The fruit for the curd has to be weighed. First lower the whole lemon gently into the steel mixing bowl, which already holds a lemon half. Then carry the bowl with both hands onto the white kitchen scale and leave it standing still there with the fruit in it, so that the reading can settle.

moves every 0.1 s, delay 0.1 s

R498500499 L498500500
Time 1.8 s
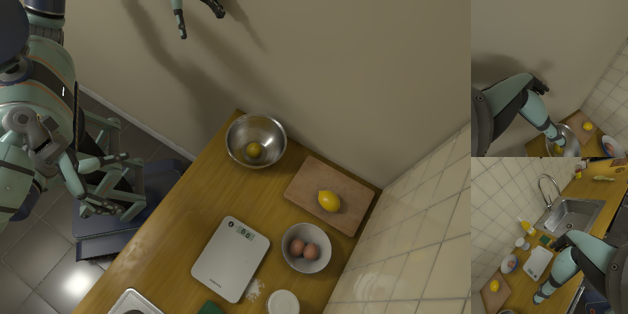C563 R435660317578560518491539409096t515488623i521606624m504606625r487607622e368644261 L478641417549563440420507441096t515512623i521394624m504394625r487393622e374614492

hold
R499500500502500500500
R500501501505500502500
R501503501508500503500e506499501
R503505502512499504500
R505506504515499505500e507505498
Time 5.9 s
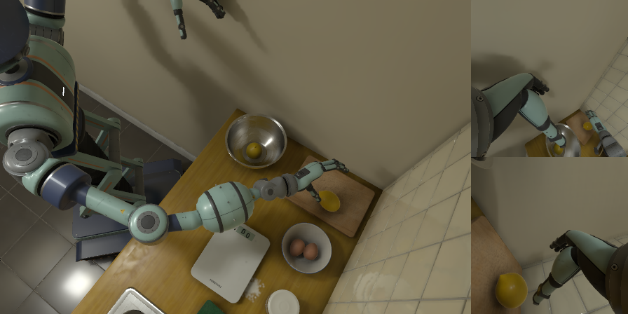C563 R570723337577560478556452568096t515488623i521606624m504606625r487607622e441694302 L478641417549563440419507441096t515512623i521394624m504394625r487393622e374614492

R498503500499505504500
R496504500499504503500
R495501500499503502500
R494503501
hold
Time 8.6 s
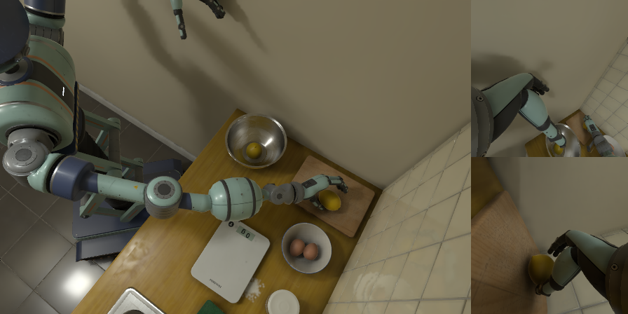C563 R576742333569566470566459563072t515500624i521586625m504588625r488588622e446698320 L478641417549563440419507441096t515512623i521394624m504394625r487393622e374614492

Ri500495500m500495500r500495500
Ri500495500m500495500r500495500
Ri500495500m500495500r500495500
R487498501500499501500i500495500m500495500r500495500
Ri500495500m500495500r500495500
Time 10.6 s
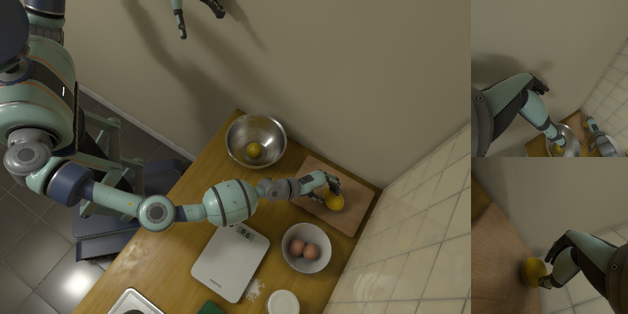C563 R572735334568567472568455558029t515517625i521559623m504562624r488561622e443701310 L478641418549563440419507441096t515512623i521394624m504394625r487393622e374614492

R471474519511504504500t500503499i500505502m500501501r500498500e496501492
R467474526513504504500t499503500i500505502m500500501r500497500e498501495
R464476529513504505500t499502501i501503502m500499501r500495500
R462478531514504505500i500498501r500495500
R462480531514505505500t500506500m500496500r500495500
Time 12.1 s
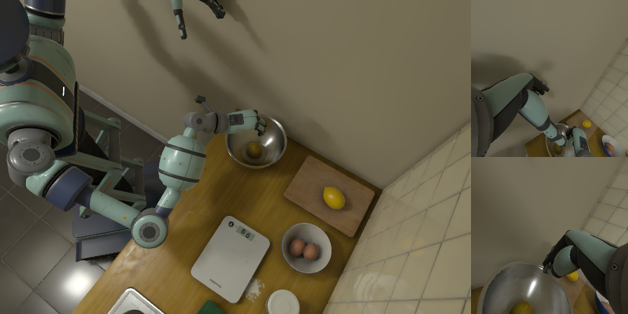C563 R515712384547587518588453500000t515540625i521551626m504550625r488551622e437712304 L478641418549563440419507441096t515512623i521394624m504394625r487393622e374614492

R481500515506502502500t501510496i499493497
R489500508503501501500t500504499i500497499m500499500
R495500503i500497499
hold
hold
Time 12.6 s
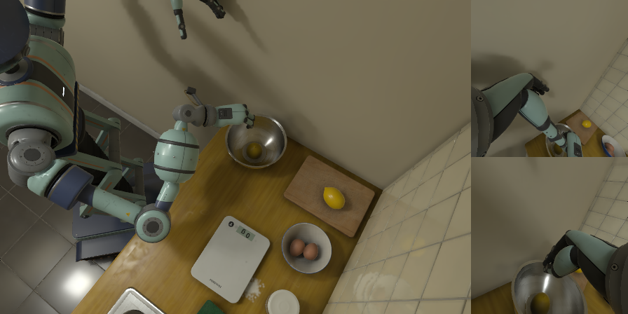C563 R509713390545586523589456494000t515541624i521551626m504549625r488551622e437715308 L478641417549563440419507441096t515512623i521394624m504394625r487393622e374614492

hold
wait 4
R503498497498499500500t501500500i500501500m500504501r499504501
R508497493496499499500t500480503i501520503m499519504r498520504
R514496488493498498500t500458502i501541503m499546503r499544503
R520495484489497497500t500450498i500550498m500547500r499546500
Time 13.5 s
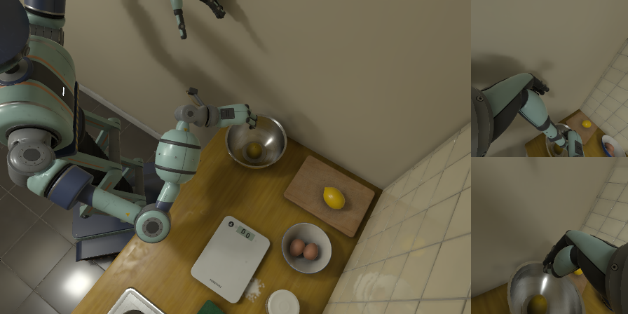C563 R511712388545587521589455496002t515538625i521555627m504555626r487556623e438714307 L478641418549563440419507441096t515512623i521394624m504394625r487393622e374614492

R527493479486496497500r502533497
R530492477485496496500i499518496m501516497r502514497
R532491475484495496500m500508498r501508497
R532492475484495496500
R532492475484496496500e507482505
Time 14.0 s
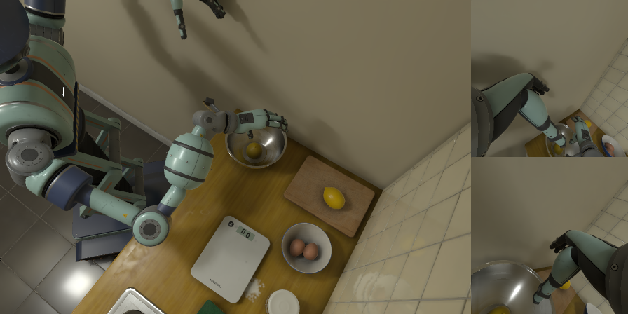C563 R526709376548587502586452515096t515488623i521605624m504604626r488604623e439706304 L478641417549563440419507441096t515512623i521394624m504394625r487393622e374614492

R531493476484496496500
R532491475483495495500
R532492475483495495500
R532492475484496496500
R531493476484496496500
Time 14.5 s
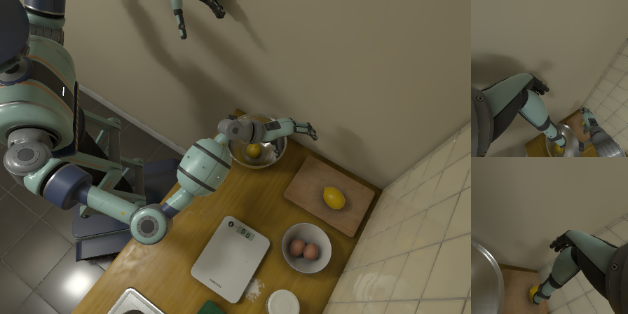C563 R545705361555581479581455538096t515488623i521606624m504606625r487607621e441697303 L478641417549563440419507441096t515512623i521394624m504394625r487393622e374614492

R531493476484495496500
R531493476484495495500
R530492475484495495500
R529493475484496496500
R525494478486496497500
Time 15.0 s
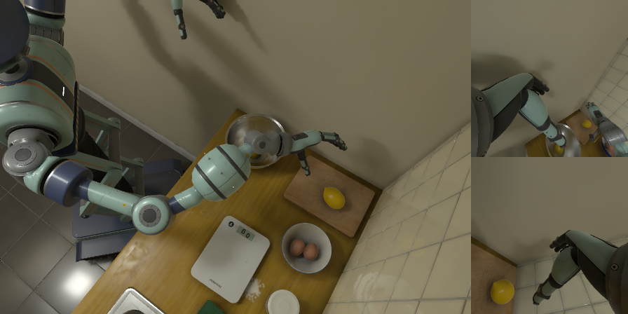C563 R563702347563568461574465558096t515488623i521606624m504606625r487607621e444690308 L478641417549563440420507441096t515512623i521394624m504394625r487393622e374614492

R520495482488496497500
R513495487491497497500
R505497492495498498500
R499498496498500499500
hold
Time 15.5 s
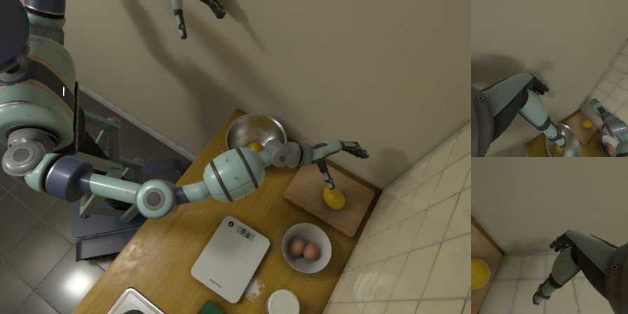C563 R575699337568556453568474568096t515488623i521606624m504606625r487607621e446685315 L478641418549563440420507441096t515512623i521394624m504394625r487393622e374614492

hold
hold
hold
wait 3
R494502500 L498501500
R494507500e504505518 L498506500e512511498
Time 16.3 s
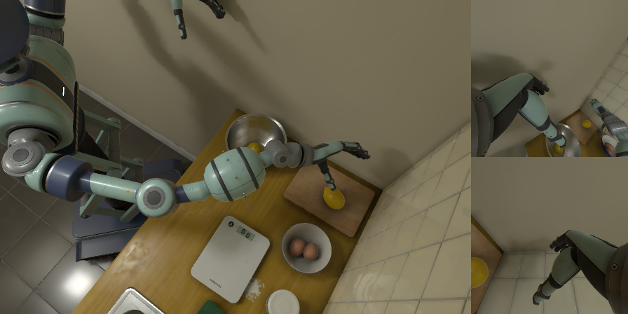C563 R575699337568556452569474568096t515488623i521606624m504606625r487607621e447685316 L478641417549563440419507441096t515512623i521394624m504394625r487393622e374614492

R494514500e504512518 L498513499e512520497
R494521501e504520519 L499521499e512526497
R495525501e504524519 L499525499e512527498
R495526501e504524519 L499526500e512527499
R495523500e504522518 L498522500e512526498
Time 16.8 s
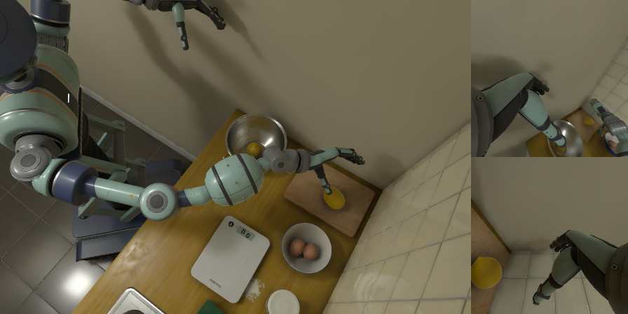C563 R575710337568556452569474568096t515488623i521606624m504606625r487607621e446693316 L478652417549563440419507441096t515512623i521394624m504394625r487393622e374622492

R494520500e504521518 L497519500e511525498
R494519501e504521518 L497518499e511525498
R494520501e504521518 L498519499e511525498
R495519501e504520518 L499519500e511524497
R495519500e504520518 L499519500e511524498
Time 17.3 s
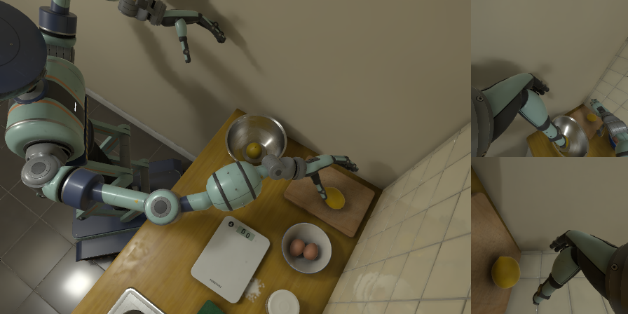C563 R575722337568556452569474568096t515488623i521606624m504606625r487607621e447705316 L478664417549563440419507441096t515512623i521394624m504394625r487393622e374634493

R495518500e504520517 L498519499e511524498
R494516500e504518517 L498516499e510524497
R494508500e504512517 L498508500e509518497
hold
L498498500
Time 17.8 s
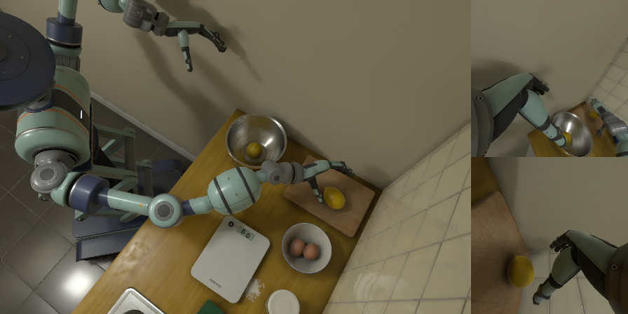C563 R575729337568556452569474568096t515488623i521606624m504606625r487607621e447714316 L478671417549563440419507441096t515512623i521394624m504394625r487393622e374644492

hold
hold
hold
R496504500t500503501i500492502m500497500r500496500
R496507499499500499500t500504502i500490502m500495500r500494500
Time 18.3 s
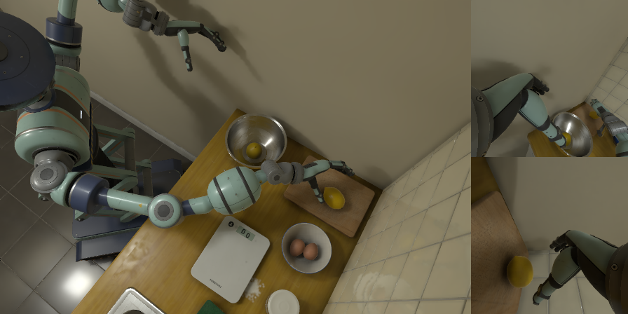C563 R575729337568556452569474568096t515488623i521606624m504606625r487607621e447714316 L478671417549563440419507441096t515512623i521394624m504394625r487393622e374644492

R497513498t500504501i500492501
R499519496499500498500t500505501i500496500m500495500r500495500
R500524495499501497500t500506501i500497500m500495500r500494500
R500526495499501497500t500506500i500496500m500495500r500494500
R499526496499501498500i500496500m500495500r500494500
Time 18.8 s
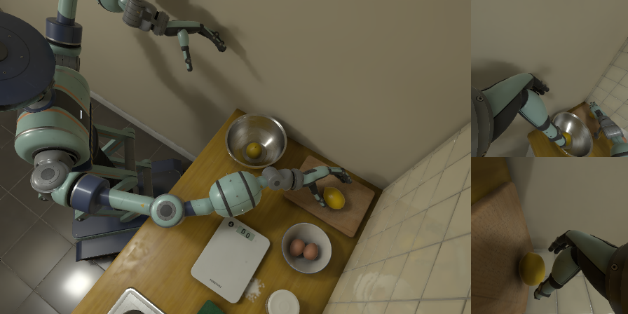C563 R577738335569553451569473568086t515496625i521595626m504598625r487597621e447718317 L478671417549563440419507441096t515512623i521394624m504394625r487393622e374644492

R498521497499500498500t500503500i500496500m500495500r500494500
R496515497499500499500t500504500i500496500m500495500r500494500
R494509498t500505500i500496500m500495500r500494500
Ri500496500m500495500r500494500
Rt500504500i500496500m500495500r500495500
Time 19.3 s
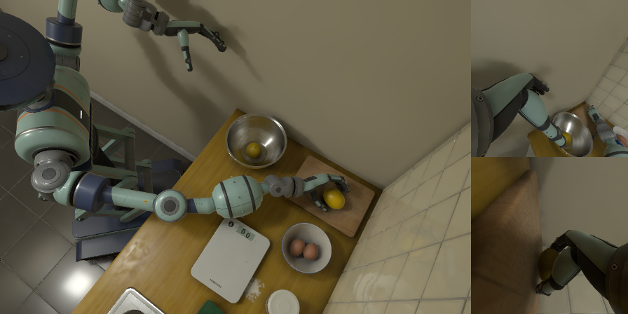C563 R580747333570550449568473568072t515503625i521588626m504591625r487588621e447723322 L478671418549563440419507441096t515512623i521394624m504394625r487393622e374644492

R491500501500500499500t500504500i500496500m500495500r500495500
Rt500504500i500496500m500495500r500495500
Rt500504500i500496500m500495500r500495500
Rt500504500i500496500m500495500r500495500
Rt500504500i500495500m500495500r500495500
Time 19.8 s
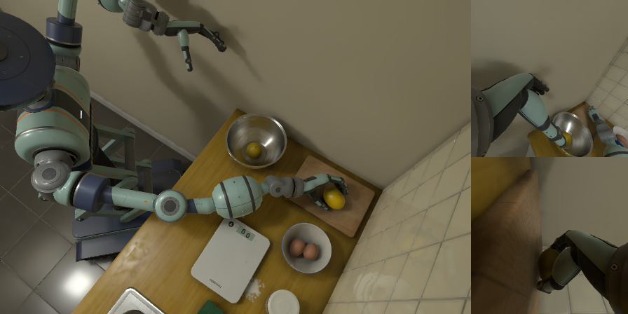C563 R580747333570550449568473568060t515508625i521582626m504583625r487580621e447723322 L478671417549563440419507441096t515512623i521394624m504394625r487393622e374644492

Rt500504500i500495500m500495500r500495500
Rt500504500i500495500m500495500r500495500
Rt500499500i500494500m500495500r500495500
Rt500501500i500499500m500499500r500497500
Rt500508499i500497499m500499499
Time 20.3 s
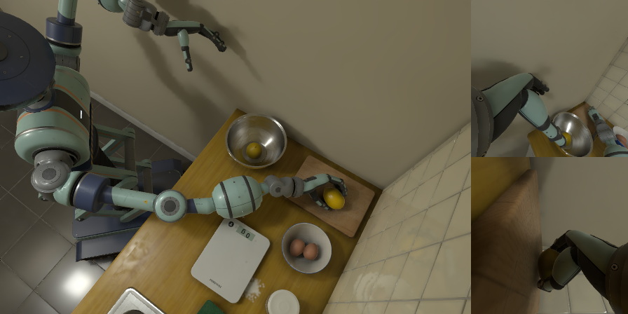C563 R580747333570550449568473568052t515509625i521576626m504576626r488573621e447723322 L478671418549563440419507441096t515512623i521394624m504394625r487393622e374644492

Rt501517499i500495499m500498499
Rt501520498i500491499m500496499
Ri499490499m500495499
Rt501518498i499487498m500492499r500498500
Rr500497500
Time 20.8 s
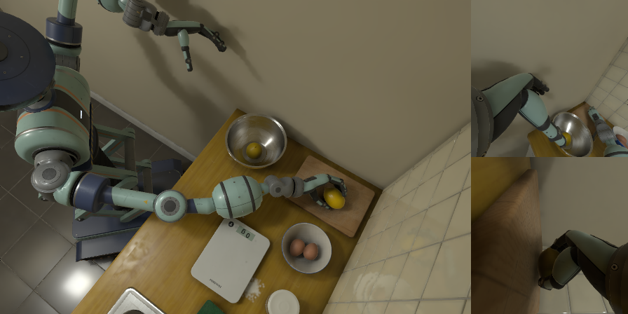C563 R580747333570550449568473568048t515514625i521576626m504577625r488572621e447723322 L478671418549563440419507441096t515512623i521394624m504394625r487393622e374644492

Rt501518497
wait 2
R490498501 L498497499
R490493501e502492516 L498492499e511497498
R491486501e503484517 L498485500e511489498
R491477501500500500500e503478517 L498479500e511484498
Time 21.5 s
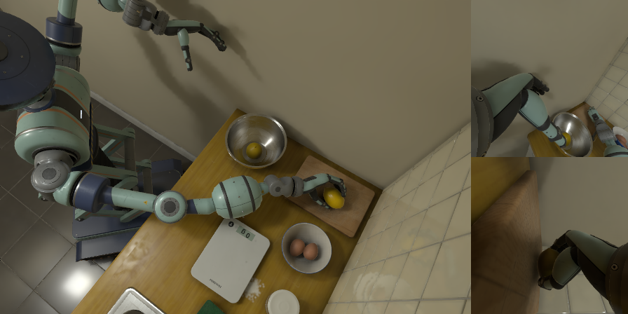C563 R580746333570550449568473568047t516514625i521575626m504575625r487570621e447723322 L478670417549563440419507441096t515512623i521394624m504394625r487393622e374643492

R490474501t499518497i500490498r500498500e503477516 L497475500e511484498
R490475501e503477516 L498475500e511484498
R491479500e503479517 L498478500e511484498
R491482500e503480518 L498480499e511484498
R491481501e503480518 L498480499e511484498
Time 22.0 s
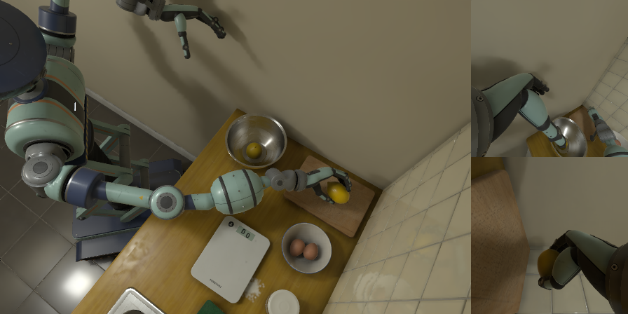C563 R580733333570550449568473568046t515514624i521574625m504575625r487569622e447710321 L478657418549563440419507441096t515512623i521394624m504394625r487393622e374632492

R491480501e503480518 L498480500e512484498
R491480501e503479518 L498480500e512484498
R490480501e503479518 L498480500e512484498
R490479501e503479518 L498479499e512483498
R491484501e503480519 L498482499e512483498
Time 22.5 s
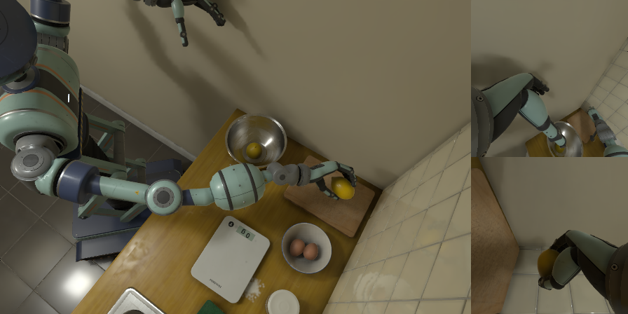C563 R580722333570550449568473568046t515514624i521574625m504575625r487569622e447699321 L478646418549563440419507441096t515512623i521394624m504394625r487393622e374620492

R491489501e503484521 L498488500e512487498
hold
hold
hold
hold
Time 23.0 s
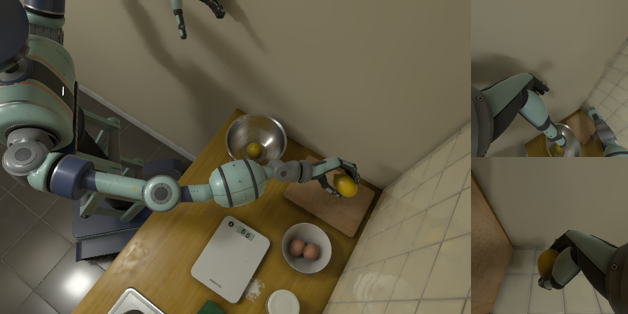C563 R580718333570550449568473568046t515514624i521574625m504575625r487569622e447694321 L478642418549563440419507441096t515512623i521394624m504394625r487393622e374614493

hold
R486499504501500501500 L497498499
R482500509501500502500
R476501514502499504500
R470501518503499505500
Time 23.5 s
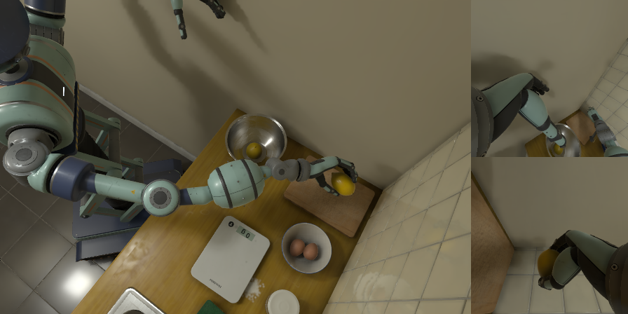C563 R578717335570551449569473567046t515514624i521574625m504575625r487569622e446695318 L478641418549563440419507441096t515512623i521394624m504394625r487393622e374614492

R464500523504499506500e497503491
R459500528505498507500e497501491
R457499530506498508500
R456500531506498509500
R455500532506498509500
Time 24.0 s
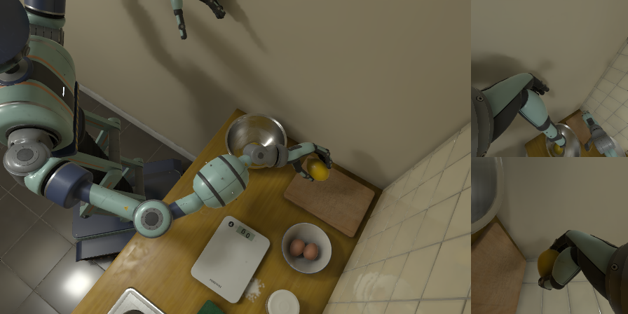C563 R559718348565562456570475567046t515514624i521574625m504575625r487569622e442697305 L478641417549563440419507441096t515512623i521394624m504394625r487393622e374614492

R456501532505498509500
R457500531505499509500
R457499531506499509500
R456500532506498509500
R457500531506498509500e504501510
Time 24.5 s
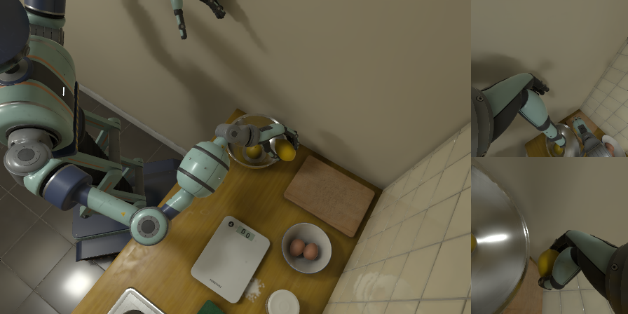C563 R536719366555576465571479567046t515514624i521574625m504575625r487569622e440699302 L478641417549563440419507441096t515512623i521394624m504394625r487393622e374614492

R460499528505498508500
R465499525504499507500
R473500519503499505500
R482499512502499503500
R490499506502500502500r501497499
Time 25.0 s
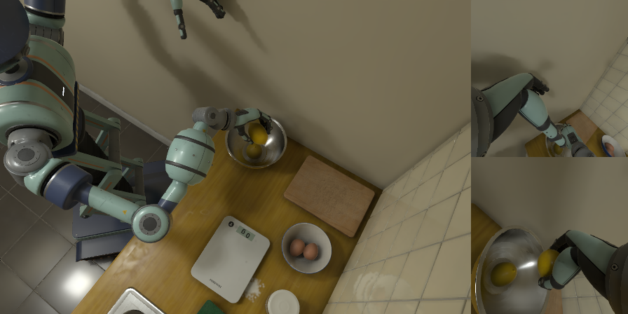C563 R517720381546585474572482567046t515514624i521574625m504575625r487569622e441700304 L478641417549563440419507441096t515512623i521394624m504394625r487393622e374614492

R495499502501500501500
hold
hold
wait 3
R500498499
hold
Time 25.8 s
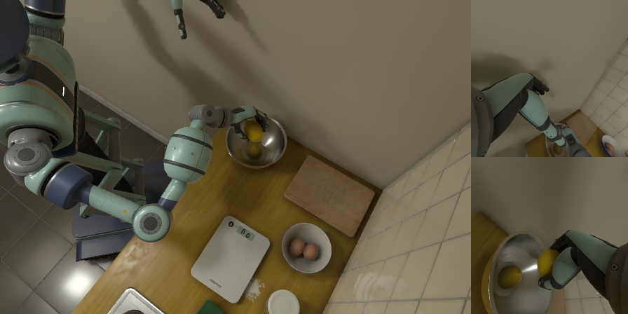C563 R515720383544586475572482567046t515514624i522574625m504575625r488569621e441700305 L478641417549563440419507441096t515512623i521394624m504394625r487393622e374614492

hold
R499502499
R501507497
R503514494
R506521492
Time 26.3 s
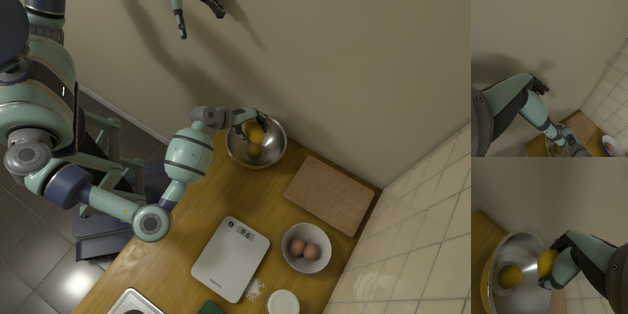C563 R516722382544586475572482567046t515514624i522574625m504575625r488569621e440701304 L478641418549563440419507441096t515512623i521394624m504394625r487393622e374614492

R508528490
R509530489500499501500
R508528490
R507524491e499508504
R505518493e501506506
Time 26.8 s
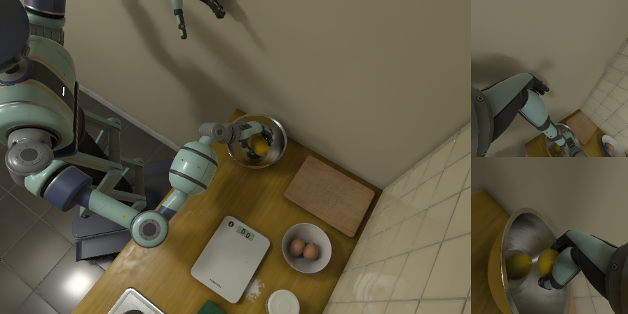C563 R521737377543587475572484568046t515514624i522574625m504575625r488569621e437707302 L478641417549563440419507441096t515512623i521394624m504394625r487393622e374614492

R503513495e501506506
R501508497e502505508
R500504498
hold
R498500500
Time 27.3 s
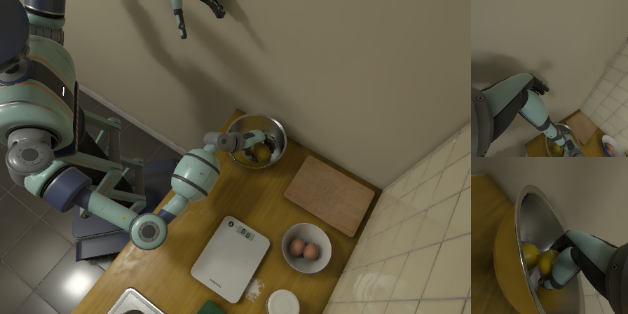C563 R523744374543587475572483568045t515514624i522574625m504575625r488569621e436709301 L478641417549563440419507441096t515512623i521394624m504394625r487393622e374614492

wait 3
Rt500513498i499494499m501496499r500498499
Rt500504500i500498500m500499500r500499500
Rt500499500i500501500m500501500r500501500
hold
Ri500501500m500501500r500501500
Rt499500500i500501500m500501500r500501500
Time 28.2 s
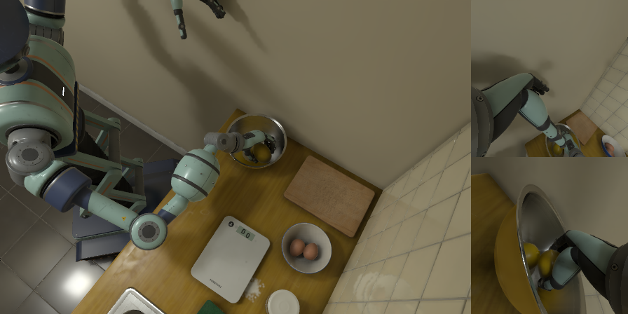C563 R523744374543587475572483568049t515512624i522575625m504576626r488570622e436709301 L478641417549563440419507441096t515512623i521394624m504394625r487393622e374614492

Rt500498500i500503500m500503500r500503500
Rt500494500i500509500m500508500r500510500
Rt500491500i499511500m500510500r500515500
Rt500492500i499512500m500510500r500517500
Rt500496500
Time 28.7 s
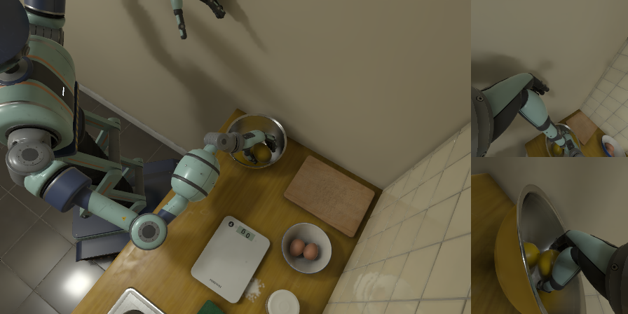C563 R523744374543587475572483568062t515507625i522583625m504584626r488580622e436709301 L478641417549563440419507441096t515512623i521394624m504394625r487393622e374614492

Ri500503500
Rt500501500
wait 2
R497495501 Lt500497501i500503501m500503500r500504500
R495490503 Lt500494501i500507501m500507500r500507500
R493483506501501500500 Lt500490501i500510501m500510500r500510500
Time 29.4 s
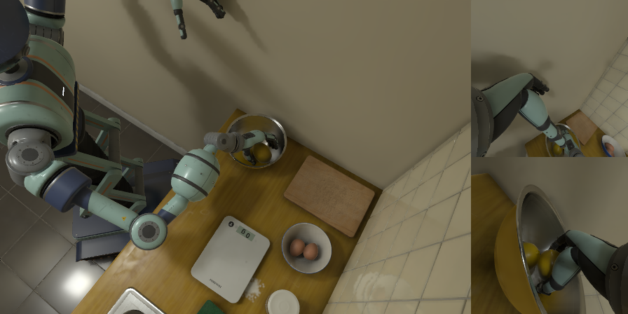C563 R523743374543587475572483568072t515503624i521590625m504590626r488591622e436709301 L478641417549563440419507441096t515512623i521395624m504394625r487394622e374614492

R491478507502502501500 Lt500489500i500510500m500511500r500510500
R491476508503504503500 Lt500497500i500501500m500501500r500506500
R491476508505506505500 L498500499t500487501i500506501m500504500r500506500
R493479507507508506500 L496500495502501499500t500498500i500502500r500502500
R495482505509510507500 L494501489505501499500t500497500m500505500r500503500e516505494
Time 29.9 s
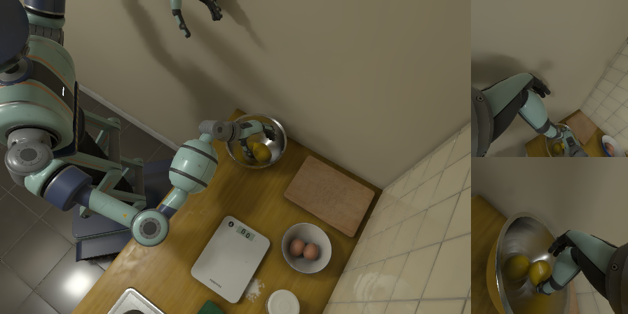C563 R519733378539590478576483562072t515503624i521590625m504590626r488591622e439705303 L478641417549563440420507441080t515500625i521405626m504404625r488407622e374614492

R495483504510512509500 L490503480509502499500i500499499m500501500r500501500e520504489
R496484502510512509500 L487507473512503499500t500489500i500504500m500503500
R498485501511512508500 L486511467515504498500t500501500i500501500m500501500
R501489499511511508500 L486515465517505497500t500497500i500503500m500502500
R505491496510511509500 L489520467518506497500t500506500i500499500
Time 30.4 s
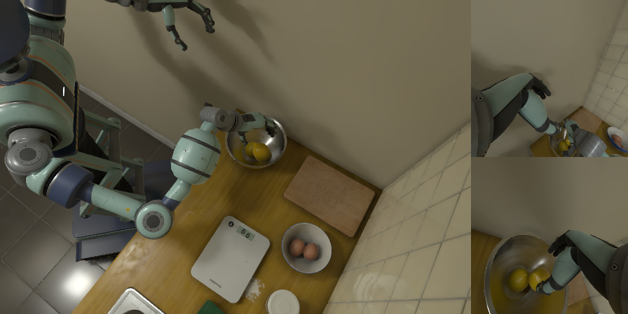C563 R517724381521597489590485541072t515503624i521590625m504590626r488591622e441703308 L473645407549572451417520447066t515491625i521410626m504409625r488409622e377611485

R509494494510512509500e506495514 L493526472518505498500
R513496493510512508500 L498532477518505498500e527506472
R515497491511512508500 L501536480518505497500e538516479
R514499490511512509500 L504538483518505497500e540520482
R514499490510511508500 L506540485518505497500e534517476
